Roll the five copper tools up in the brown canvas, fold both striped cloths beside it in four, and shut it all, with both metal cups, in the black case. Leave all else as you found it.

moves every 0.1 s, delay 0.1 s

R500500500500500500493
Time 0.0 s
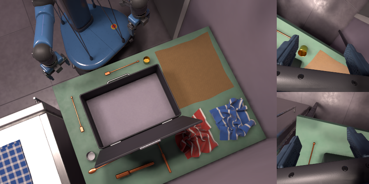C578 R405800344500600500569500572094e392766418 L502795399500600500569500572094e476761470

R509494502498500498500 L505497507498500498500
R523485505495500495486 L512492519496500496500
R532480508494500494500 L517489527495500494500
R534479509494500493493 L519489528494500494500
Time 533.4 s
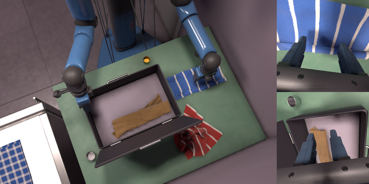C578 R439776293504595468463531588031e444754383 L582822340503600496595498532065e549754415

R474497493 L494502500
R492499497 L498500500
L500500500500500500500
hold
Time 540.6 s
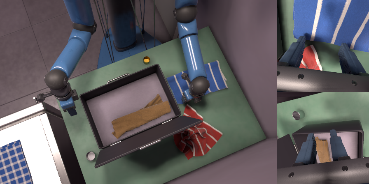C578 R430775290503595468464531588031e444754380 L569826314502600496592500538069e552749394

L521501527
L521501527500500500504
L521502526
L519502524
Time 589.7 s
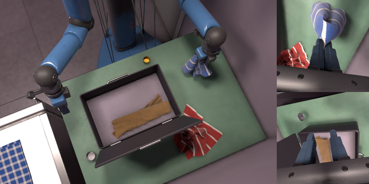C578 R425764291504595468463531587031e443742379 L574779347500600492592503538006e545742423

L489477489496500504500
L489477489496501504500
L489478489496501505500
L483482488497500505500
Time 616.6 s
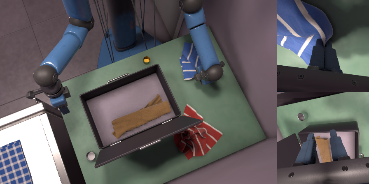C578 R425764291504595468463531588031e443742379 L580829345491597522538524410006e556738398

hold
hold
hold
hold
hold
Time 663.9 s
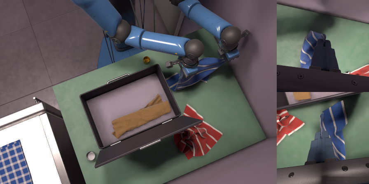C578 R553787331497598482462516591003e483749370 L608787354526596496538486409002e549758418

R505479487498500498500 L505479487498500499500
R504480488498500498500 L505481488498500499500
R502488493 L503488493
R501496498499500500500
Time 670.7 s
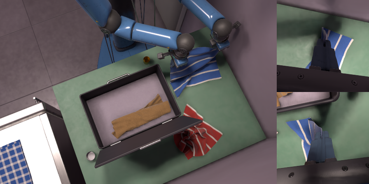C578 R544798350493600495461502592003e472739376 L600798373522597506538497408002e538742433

L500499501
R500499500
Re501506500 L500499500e501506499
R500499500e501511500 Le501512498
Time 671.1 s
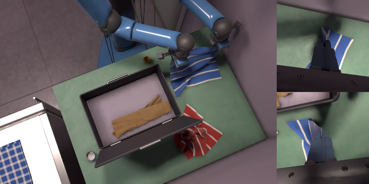C578 R544798350493600495462502592003e472739376 L600798373522597506538497408002e538743433

Re501514500 Le501515498
Re501516500 Le501516498
Re502517500 L500499500e502519498
Re503518499 Le502520497
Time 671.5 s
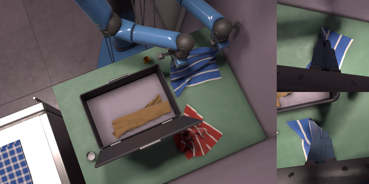C578 R544798350493600495462502592003e472747376 L600798373522597506538497408002e539751432

Re503518499 Le503520496
Re504518499 Le503520496
Re504517499 L500500500e503518496
R500500500500500501500e504514499 Le503516496
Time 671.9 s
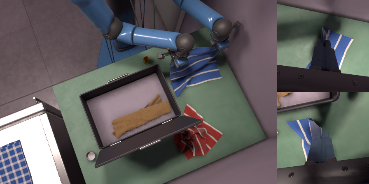C578 R544798350493600495461502592003e473755376 L600798373522597506538497408002e540759431

Re503512499 L500500500e503513496
R500500500e502509499 Le502510497
Re501505500
hold
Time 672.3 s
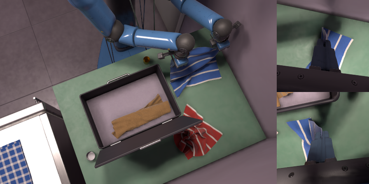C578 R544798350493600495461502592003e474759375 L600798373522597506538497408002e541764430

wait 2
R500498500 L500498500
R500491500e499491500 L500491500e500491499
R500484500e499483500 L500484500e500482500
R499482500e499480500 L500482500e500480500
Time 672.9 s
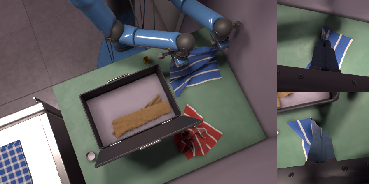C578 R544794350493600495461502592003e474755375 L600794373522597506538497408002e541760430

R499486501e499485500 L499486501e500485500
R500493501e499493500 L499493501e500492500
hold
hold
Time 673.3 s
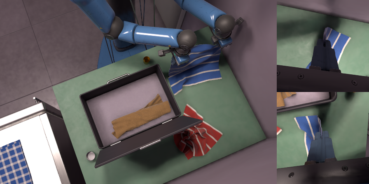C578 R544790350492600495462502592003e474751376 L600790373522597506538497408002e540756430

hold
hold
L500499500
R500499499 L500499499
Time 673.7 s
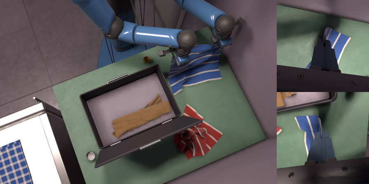C578 R544790350492600495462502592003e474751375 L600790373522597506538497408002e540756430

R502494492498500499500 L503494493499500500500
R506487485496500498500 L506488485497500499500
R508484482495500498500 L508484481495500498500
R508485481495500498500 L508484481495501498500
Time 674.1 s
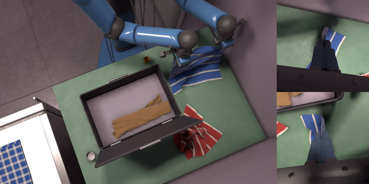C578 R546785344495599490462507592003e476750374 L602785368523597502538493408002e543756426

R507485482495500498500 L508484482495501498500
R507484482495500498500 L507484482495500498500
R508483481495500498500 L508484481495500498500
R508482480495501498500 L508484480495500498500
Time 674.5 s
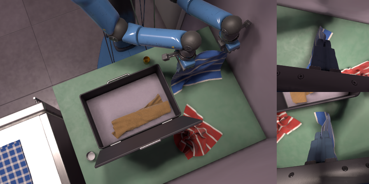C578 R549778336498598483462515591003e480748372 L606778359526596495537485408002e548756420

R508482479495500498500 L508484479495500498500
R509482479495500498500 L509483479495500498500
R509482480495500498500 L509483479495500498500
R508482480494500498500 L508483480495500498500
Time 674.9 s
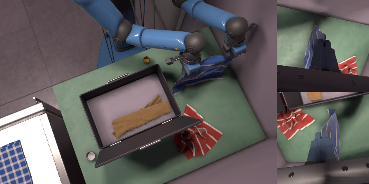C578 R553770327501597476463523590003e485745368 L610771350529595488537477410002e553755413

R509483479495500498500 L508484479495500498500
R509485478495500498500 L509485478496500498500
R509486476495500498500 L510486477496500498500
R509488477496500498500 L509487478496500498500
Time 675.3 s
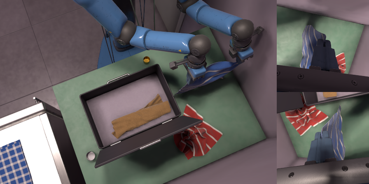C578 R557763317503595469464530588003e489742365 L614764340532593482536470412002e557754406

R506492486 L506492486497500499500
R501497496 L502497495
hold
hold
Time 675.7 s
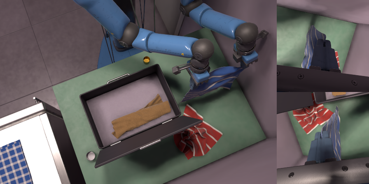C578 R559761313504594467464532587003e491741363 L615762336532592479536468412002e559753403

hold
hold
hold
hold
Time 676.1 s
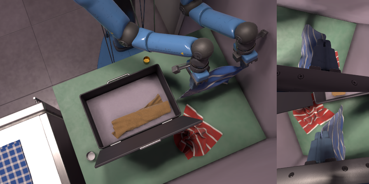C578 R559761313504594467464532587003e491741363 L615762336532592479536468412002e559753403

hold
hold
hold
hold
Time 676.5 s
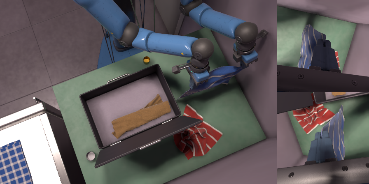C578 R559761313504594467464532587003e491741363 L615762336532592479536468412002e559753403

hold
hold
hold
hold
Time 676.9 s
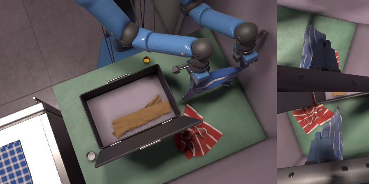C578 R559761313504594467464532587003e491741363 L615762336532592479536468412002e559753403

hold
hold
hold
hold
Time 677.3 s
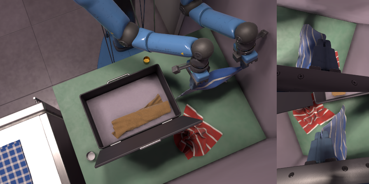C578 R559761313504594467464532587003e491741363 L615762336532592479536468412002e559753403

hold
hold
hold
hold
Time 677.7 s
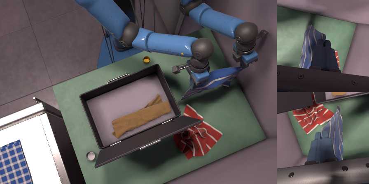C578 R559761313504594467464532587003e491741363 L615762336532592479536468412002e559753403

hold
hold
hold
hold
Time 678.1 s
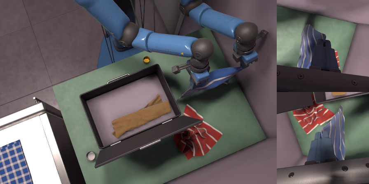C578 R559761313504594467464532587003e491741363 L615762336532592479536468412002e559753403

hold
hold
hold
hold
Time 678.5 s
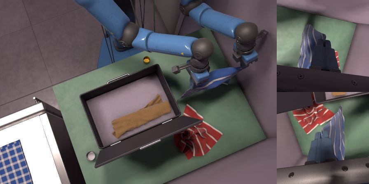C578 R559761313504594467464532587003e491741363 L615762336532592479536468412002e559753403

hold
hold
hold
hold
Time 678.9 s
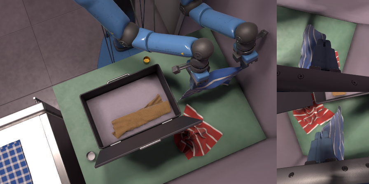C578 R559761313504594467464532587003e491741363 L615762336532592479536468412002e559753403

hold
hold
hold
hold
R495512514503500501500 L494511514504500501500
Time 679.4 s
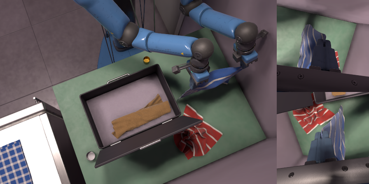C578 R559761313504594467464532587003e491741363 L615762336532592479536468412002e559753403

R489523528506500503500 L488522528507500503500
R487521529506500503500 L488520529506500502500
R490514524505500502500 L490514525505500502500
R491512521505500502500 L491512522505500502500
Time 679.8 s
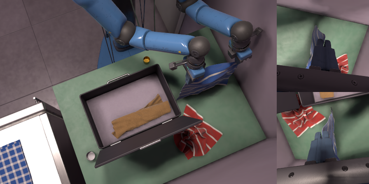C578 R555769323501597474463525590003e486745367 L611770346530595487537476410002e554755411

R492513520505500502500 L492512520504500502500
R493515518504500502500 L492514518504500502500
R493516517504500501500 L493516517504500502500
R492516517504500501500 L493516517504500501500
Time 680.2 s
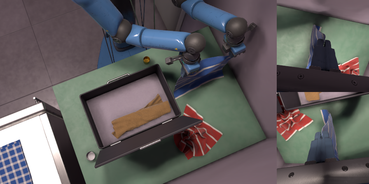C578 R551776332498598480463518591003e482747370 L607776355527596493537483409002e550756418

R493516517503500501500 L493515517504500501500
R493516517503500502500 L493515517503500501500
R493516516504500502500 L493516516503500501500
R494517515504500501500 L493517515504500502500
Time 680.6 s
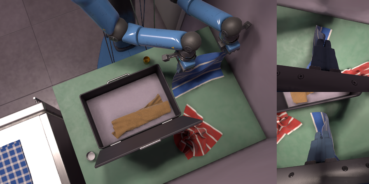C578 R548783339496599485462512592003e478749373 L604783363525597498538488408002e545756424

R494518514504500501500 L494518514504500502500
R494519513504500502500 L495518513504500501500
R495519514504500501500 L494519514504500501500
R495519514504500501500 L494519514503500501500
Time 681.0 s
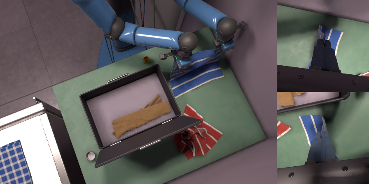C578 R546791345494599491462506592003e474751375 L602791369523597504538495408002e542756428

R494518513503500502500 L494517513503500501500
R496510508502500501500 L497510507502500501500
L499503502
hold
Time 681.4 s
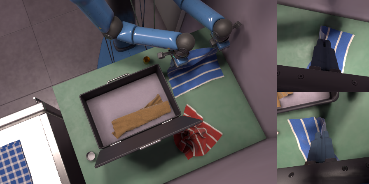C578 R544797350493600495462502592003e473751376 L600797373521597507538499407002e540756431

hold
hold
hold
hold
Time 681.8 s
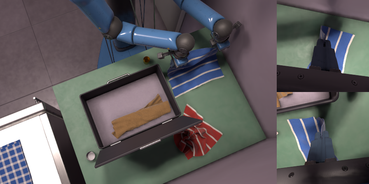C578 R544797350493600495462502593003e473751376 L600797373521597507538499407002e540756431

hold
hold
R498506501500500501500 L498506503500500501500
R497512502500500502500 L495512506
R496515503500500502500 L494514507501500501500
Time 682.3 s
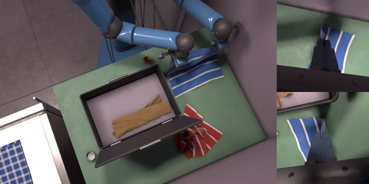C578 R543799350491600495462501593003e472752376 L599799374520598507538499408002e539756432

R496514503500500502500 L495514505501500502500
R499513497 L499514498
R503513490 L503514491
R505513487 L505513488
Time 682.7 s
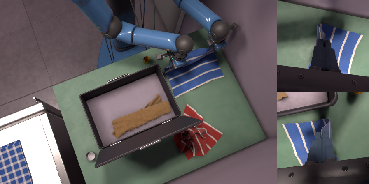C578 R542805350489599495462500593003e473751376 L598805374519598508538500408002e539756432

R506513487 L506513487
R506510487 L506510487
R505507487 L505507487
R505506487500500500500 L505506487
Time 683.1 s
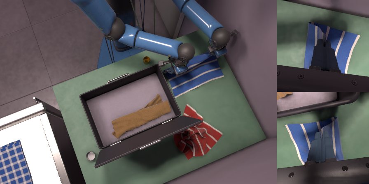C578 R545811344489599495462500593003e476750373 L601811369519598508538501408002e543756427

R506506487 L505506487
R505507488 L505506488
R504507490 L504508490
R504507491 L504508490
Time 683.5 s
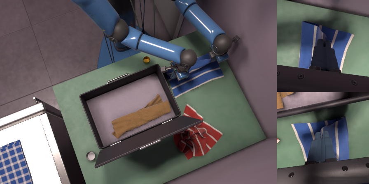C578 R547814338489599495462500593003e480748370 L603814363519598508538501408002e546756423

R504507491 L503507491
R503508491 L503507491
R504508490 L504508491
R505510490 L504511490
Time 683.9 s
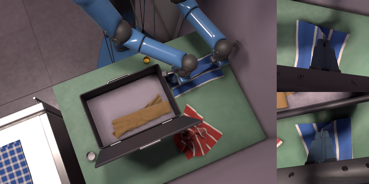C578 R549818334489599495462500592003e483746368 L604818359519598508538501408002e548756419

R504514490499500500500 L504514490499500499500
R504515490 L504515490
R504514491499500499500 L504513490498500500500
R504512492 L503512492
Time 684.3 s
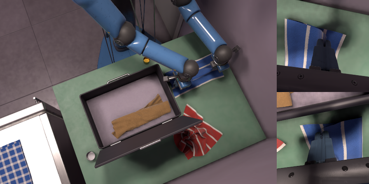C578 R551824329489599494462501593003e488743364 L606824354519598507538499408002e551756415

R503510493499500499500 L503511494499500499500
R503509493498500499500 L502510493
R502510494 L502509494499500500500
L501505497499500500500
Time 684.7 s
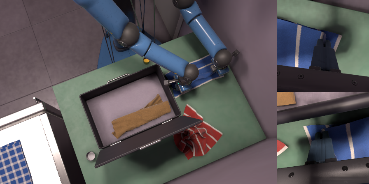C578 R552829326490599492462503593003e492740362 L608829351520598506538498408002e553755413

R500501499
hold
hold
R502500497499500500510 L502501496502500501510
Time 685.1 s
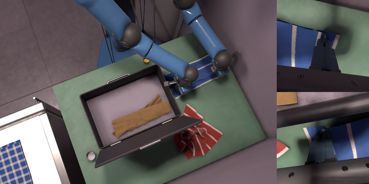C578 R552830326490599492462504593003e492740362 L608830351520598505538497408002e553755413

R504501493498500499519 L503503492503500501519
R505502491 L504503490502500501500
R504503492500500500516 L503503491501500501521
R503501493 L503501493
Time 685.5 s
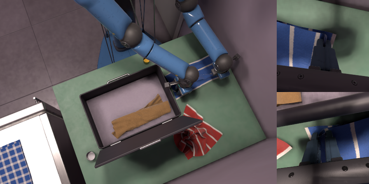C578 R554831323491599491462505592024e495737360 L609831347519598508538500408016e556754407

R502499494 L502500494
R502499494498500499500 L502500495
R503499493497500499500 L503499493
R503500492497500499500 L503499492
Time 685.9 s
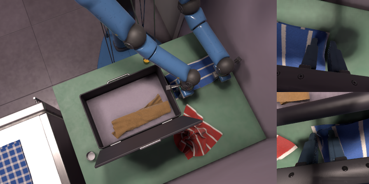C578 R555831320492599489462507592024e497735358 L610831344519598508538500408023e558753404

R504500491497500499500 L503500492
R504500491497500499500 L503500492
R504499492497500498500 L503500492
R503499493497500498500 L503500493
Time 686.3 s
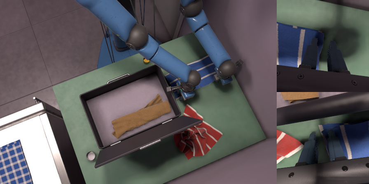C578 R557831316493599484462512592024e499733357 L612831341518598508538501408023e560752401

R502498493497500499500 L503498493
R502491494 L502490495
R502483497 L501483498
R500480499 L500480499
